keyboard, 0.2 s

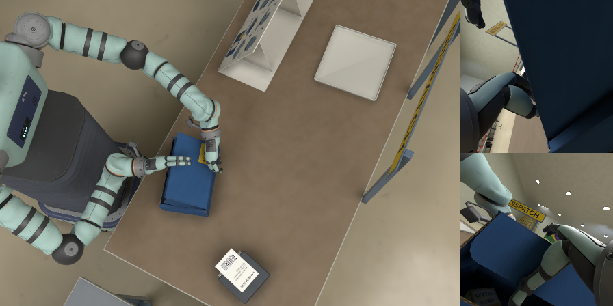R -244 1499 440, 81 58 13, 59 -79 -16, 81, tips 13 -31 89, 18 109 91, 3 110 91. L -133 1570 448, 27 93 -26, 7 25 97, 16, tips 12 -25 105, 18 -54 105, 3 -54 105. Base. Camera 2422, -6 95 30, 100 6 0

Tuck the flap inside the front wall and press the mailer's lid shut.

R> d1 f2 s1 q1 j1 thumb 1 7 6 index 0 -5 4 middle 0 -3 2 L> x1
